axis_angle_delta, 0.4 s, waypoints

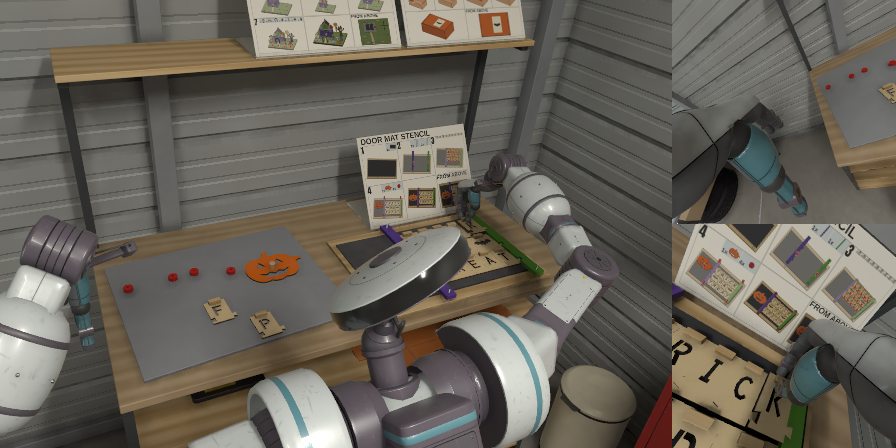R 827 -722 53, -2 2 -100, 100 -2 -2, 6, tips 21 44 153, 28 70 154, 5 71 154. L 455 476 303, 0 1 -100, -97 -26 0, 119, tips 21 14 152, 30 -130 154, 6 -130 154. Base. Camera -449 439 1021, 75 -40 -53, -44 -90 6

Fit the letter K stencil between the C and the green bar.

right position: 0.0 0.0 -0.4; rotation: 0.54 -0.84 0.01 0.8; gripper: 0.0; thumb: 0.3 2.4 -0.9; index: 0.0 -1.6 -0.7; middle: 0.1 -0.8 -0.3
left position: -0.1 0.0 0.0
base: 0.0 0.0 0.0
